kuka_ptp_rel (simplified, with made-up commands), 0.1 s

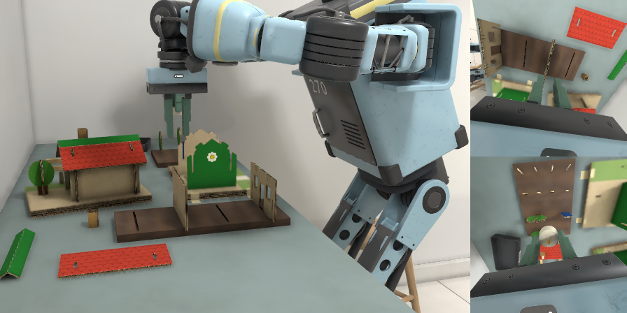R joints 102 60 -72 112 87 -100 42, 462 -309 155, 0 -1 -100, -17 99 -1, 36. L joints 114 40 -81 91 90 -99 -39, 545 227 185, -1 0 -100, 100 1 -1, 20. Torso joints 427. Base. Camera 695 1144 361, -27 -93 -24, -96 28 1

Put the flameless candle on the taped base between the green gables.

R: PTP_REL {A1 0.87, A2 -3.69, A3 -0.10, A4 0.59, A5 0.52, A6 -0.93, A7 5.30}
R: GRIP(32.7)
L: PTP_REL {A1 0.17, A2 -0.02, A3 0.06, A4 0.02, A5 0.06, A6 -0.12, A7 0.05}
SET_torso({t1 -0.9})
